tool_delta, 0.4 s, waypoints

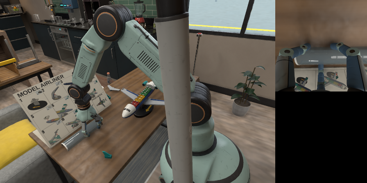R -283 616 612, -1 100 0, -93 -1 -37, 68, tips 0 -41 146, 34 17 146, -41 23 147. Base. Camera 631, -3 54 84, 100 5 0

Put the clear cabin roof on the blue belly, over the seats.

R495488475501500501485t500506499i491497498m513493498 B500500500
